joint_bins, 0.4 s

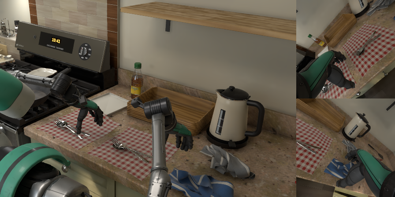R joints 81 88 -46 120 -101 84 -139, 465 -367 1058, -1 2 -100, 98 -17 -1, 83, tips 15 -2 125, 21 95 125, 4 97 125, -12 95 122, -28 96 107. L joints 116 31 -87 115 71 -85 74, 470 -8 1021, -1 3 -100, -98 20 1, 83, tips 15 2 125, 21 -95 125, 4 -96 125, -12 -97 122, -28 -97 106. Torso joints 201. Base. Camera -308 -752 1638, 77 48 -42, 54 -84 4

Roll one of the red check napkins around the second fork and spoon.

121 122 124 139 128 115 126 187 128 132 128 128 122 128 128 123 128 128 122 128 128 124 130 124 122 127 124 123 132 133 180 128 123 128 128 134 128 128 133 128 128 132 128 128 133 130 128 128 128 128
